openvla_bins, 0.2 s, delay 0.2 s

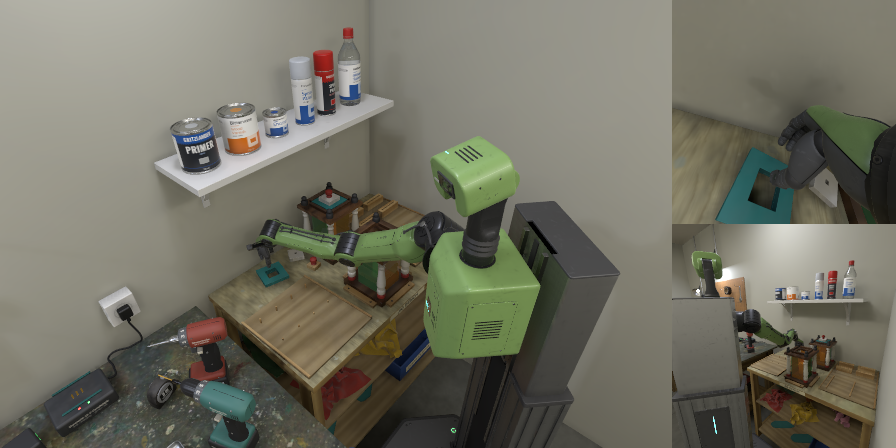R -263 136 1557, 5 81 58, -43 -51 74, 40, tips 15 19 125, 24 75 126, 6 74 126, -10 40 66. Base. Camera 1067, -5 -81 -58

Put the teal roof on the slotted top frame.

128 130 129 129 127 126 107 128 128 128 128 128 128 128 128 128 128 128 128 128 128 128
